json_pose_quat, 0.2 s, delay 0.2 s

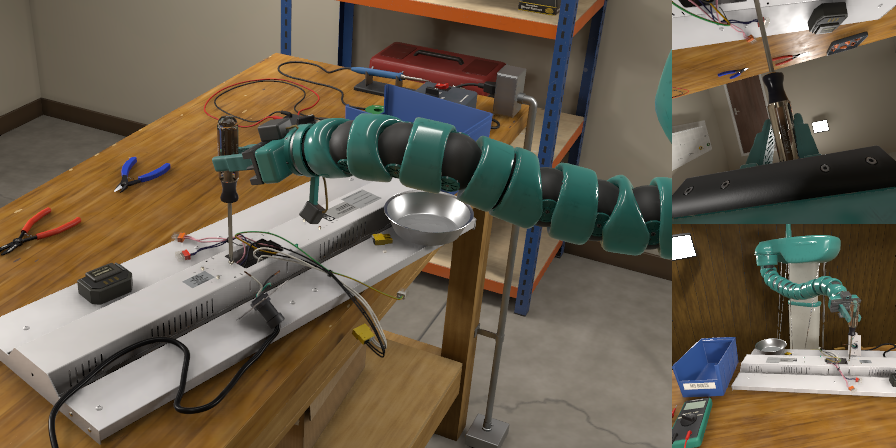R 566 597 222, 71 62 -34, -66 76 1, 25. Camera -633 849 808, 82 -29 -49, -31 -95 3
{"arm": {"position": [0.566, 0.597, 0.222], "rotation": [0.536, -0.284, 0.768, 0.204], "gripper": 0.025}}

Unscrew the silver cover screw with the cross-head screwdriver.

{"arm": {"position": [0.569, 0.599, 0.218], "rotation": [0.509, -0.362, 0.743, 0.243], "gripper": 0.000}}
